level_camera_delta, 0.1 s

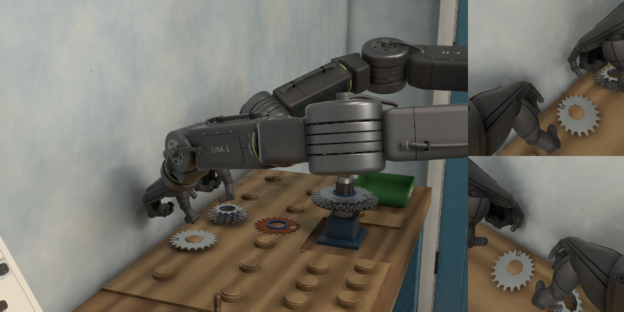R -56 430 1163, -11 97 -23, -91 -1 42, 30, tips 13 10 91, 13 69 91, 5 37 63, -9 33 55, -18 33 50. L -109 432 1076, 16 96 22, 80 1 -60, 30, tips 13 -10 91, 13 -68 91, 5 -37 62, -8 -34 55, -18 -33 50. Base. Camera 498, 0 28 96, 100 1 0

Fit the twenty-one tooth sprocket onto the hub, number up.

R497519499500501501501i500500500m500500500r500500500l500500500 L499518501500500501501t500501500i500501500m500500500r500500499l500500499 B500500500
